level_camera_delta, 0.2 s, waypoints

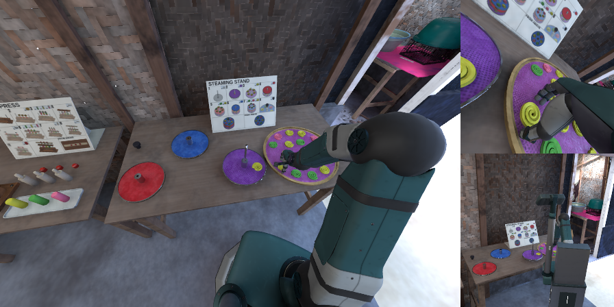R 281 689 446, 0 100 0, 18 0 98, 64, tips 15 8 125, 21 86 125, 4 86 125. Base. Head 24 53. Camera 709, 0 80 60, 100 0 0

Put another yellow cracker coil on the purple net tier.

R500500500500499500493t500505500i500495500m500495500 B500500500 E498498
